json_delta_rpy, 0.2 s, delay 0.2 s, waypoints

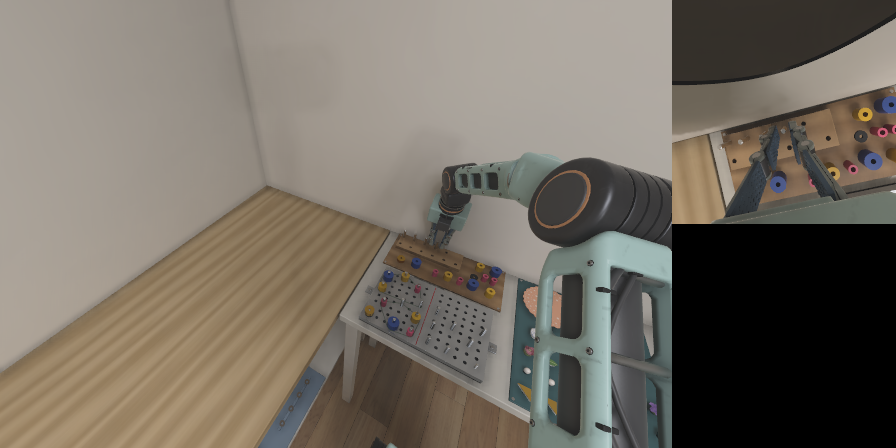R 654 273 52, 26 3 -96, 11 -99 0, 20. Base. Camera -12 185 647, 60 45 -66, 60 -80 0

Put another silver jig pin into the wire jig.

{"arm": {"position": {"x": 0.2, "y": 0.3, "z": -4.6}, "rotation": {"roll": -0.1, "pitch": 0.2, "yaw": 0.2}}, "base": {"forward": 0.5, "left": 0.2, "turn_left": 0.0}}
